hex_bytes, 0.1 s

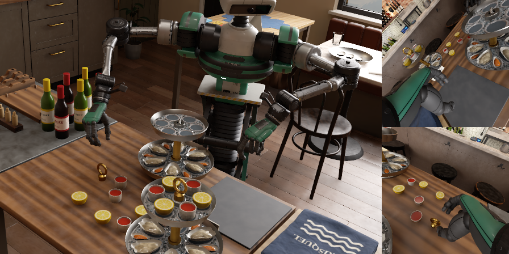R -243 905 1563, 29 94 -17, -53 1 -85, 40, tips 15 19 124, 24 75 125, 7 75 125, -10 40 66, -21 39 60. L 286 841 1441, 1 100 1, 88 -1 47, 50, tips 15 -14 125, 24 -79 125, 6 -79 125, -10 -40 66, -21 -39 60. Base. Camera 1061, 4 46 88, 100 -9 0

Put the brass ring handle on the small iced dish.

79783E8DF7DB81482F93D80080080080080080080080080080080080080080080080080080080080080078C800800800800800800800800800800800800800800800800800800
